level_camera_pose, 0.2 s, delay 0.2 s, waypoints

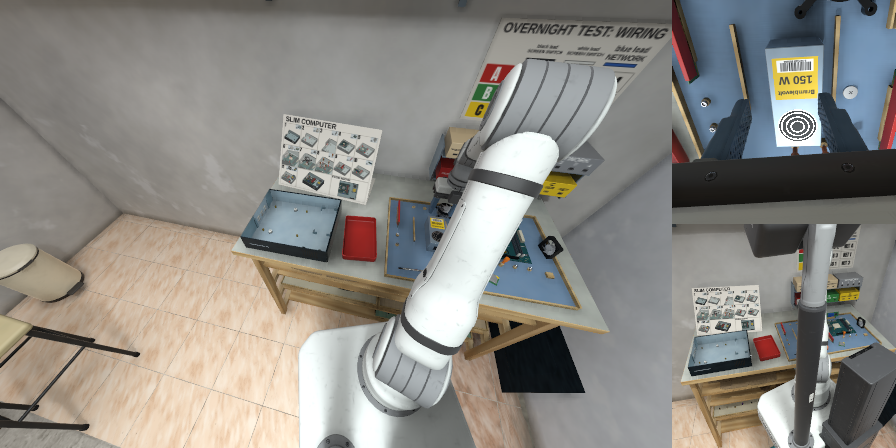R 363 561 533, -5 100 1, 98 5 -18, 56. Base. Camera 1536, 0 76 65, 100 0 0
R591640383495600501598505482056 B500500500

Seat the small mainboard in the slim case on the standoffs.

R604640382500600499598500479056 B501500500
